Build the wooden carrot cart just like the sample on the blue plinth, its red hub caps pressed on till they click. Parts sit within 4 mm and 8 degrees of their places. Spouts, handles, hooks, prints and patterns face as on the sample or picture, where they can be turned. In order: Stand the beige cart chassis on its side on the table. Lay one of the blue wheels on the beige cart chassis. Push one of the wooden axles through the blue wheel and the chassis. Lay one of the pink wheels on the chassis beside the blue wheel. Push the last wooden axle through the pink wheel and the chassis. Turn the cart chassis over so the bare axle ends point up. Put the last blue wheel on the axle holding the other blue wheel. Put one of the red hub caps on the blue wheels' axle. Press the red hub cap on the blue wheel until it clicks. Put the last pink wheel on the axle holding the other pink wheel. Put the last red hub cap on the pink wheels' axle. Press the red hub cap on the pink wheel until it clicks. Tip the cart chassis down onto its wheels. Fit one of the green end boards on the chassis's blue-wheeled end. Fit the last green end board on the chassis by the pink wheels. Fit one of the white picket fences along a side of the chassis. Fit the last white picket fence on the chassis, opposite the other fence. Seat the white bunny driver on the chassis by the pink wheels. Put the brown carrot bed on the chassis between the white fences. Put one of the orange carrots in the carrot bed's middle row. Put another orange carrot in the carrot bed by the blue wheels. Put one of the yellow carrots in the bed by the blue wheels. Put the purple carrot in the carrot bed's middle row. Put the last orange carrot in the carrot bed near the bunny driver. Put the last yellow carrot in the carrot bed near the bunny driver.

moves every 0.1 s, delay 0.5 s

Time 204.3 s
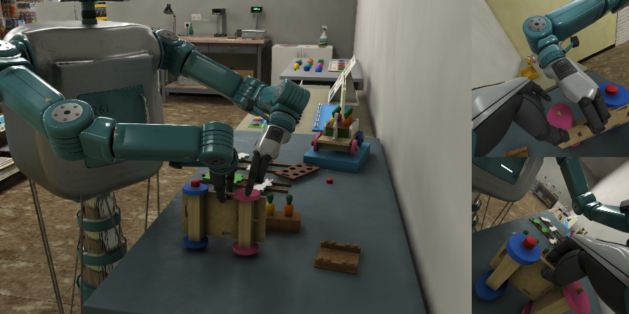C519 R493605496501598520521480596005t517540622i524561625m506559624e421557467 L510591488467594498513507599048t515496624i515410626m506456574e513562580

L527519547501474501500t500491500i500506500
L527519547501474501500t500498500i500505500
L527518547501474501500t500497500
L526518546501474501500t500498499i500505499
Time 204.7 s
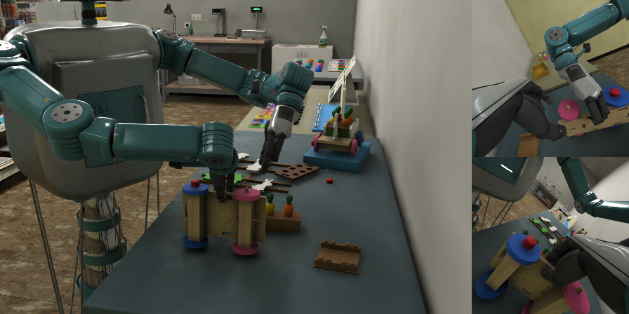C519 R493605496501598520521480596005t517540622i524561625m506559624e421557467 L517585498467594492496507600033t515486625i515420626m506456574e516560590

L526519546501474501500t500493499i500509498m500500498
L527519546501474501500t500499500i499500500m500500501
L527519547501474501500i500497500m500500501
L527518546501474501500e489482534
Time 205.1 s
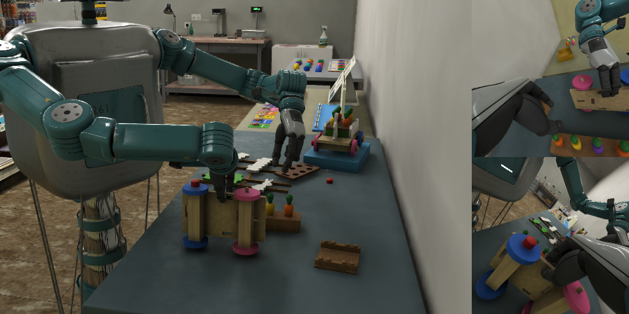C519 R493605496501598520521480596005t517540622i524561625m506559624e421557467 L530594520472594480454505589021t515478625i515429626m506456574e515562620

L526518546502474501500
L526519546502474501500
L526519546501474500500
L526519546501474500500
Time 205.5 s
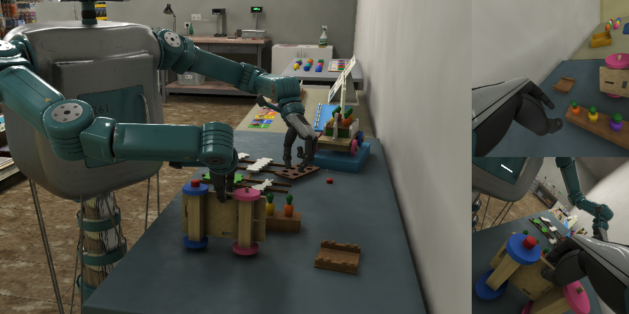C519 R493605496501598520521480596005t517540622i524561625m506559624e421557467 L541602539480594472424503565016t515475624i515432625m506456574e510558638

Rt502507498 L526518545501474501500
L527518545501474501500
L527518545501473500500
L526519545501473500500
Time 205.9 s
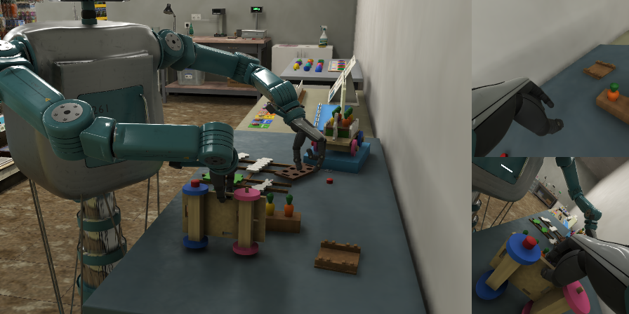C519 R493605496501598520521480596005t517540622i524561625m506559624e421557467 L553610559490594468406502533017t515476624i516430625m506456574e505551649

L526519545501474501500
L522516538501478501500
L515510526501485500500
L508505513501492500500
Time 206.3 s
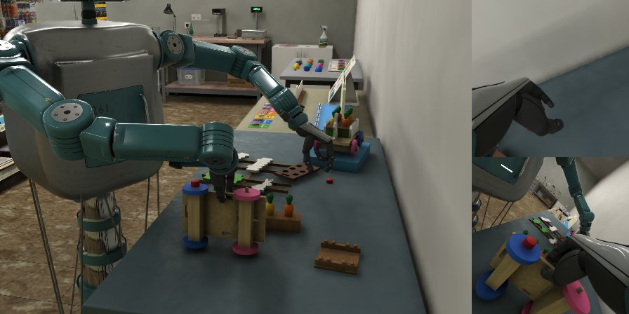C519 R493605496501598520521480596005t518540622i524561625m506559624e421557467 L564617578502595468400500495017t515476624i516430625m506456574e503548652

L503502505
hold
hold
hold
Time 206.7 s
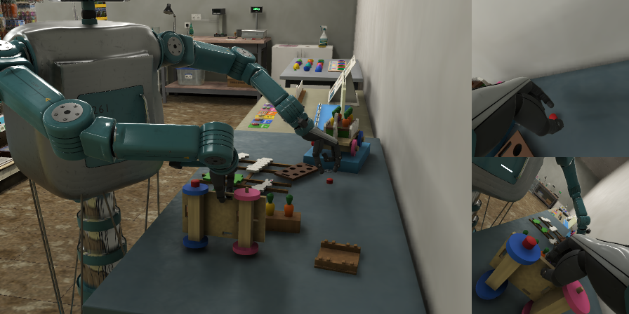C519 R493605496501598520521480596005t518540622i524561625m506559624e421557467 L573624594511595470406500465017t515476624i516430625m506456574e503550652

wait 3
L500507500
L500514500
L500519500
L499518499
L499514500
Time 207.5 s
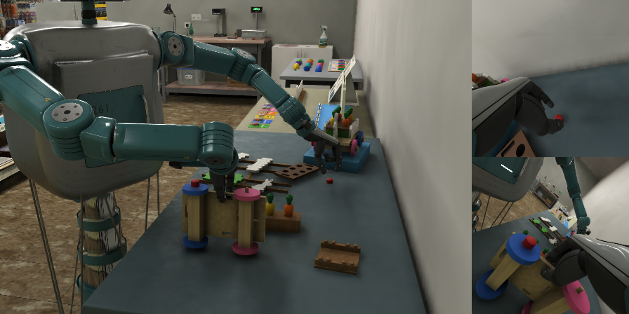C519 R493605496501598520521480596005t518540622i524561625m506559624e422557467 L574624595511595471407500463017t515476624i516430625m506456574e503551652

L500508500
hold
hold
Rt500507497
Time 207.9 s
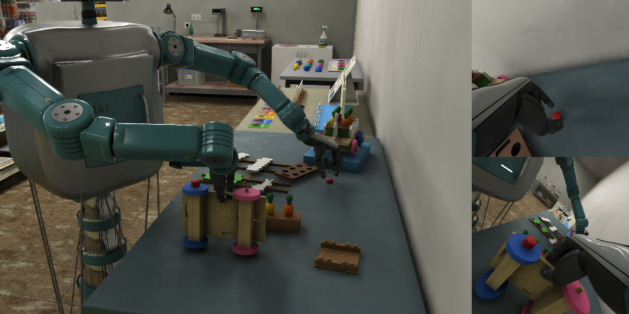C519 R493605496501598520521480596005t518540622i524561625m506559624e422557467 L574630595511595471407500463017t515476624i516430625m506456574e502555651

Lt500495500i500503500
hold
Lt500495500i500503500
Lt499495500i499503501
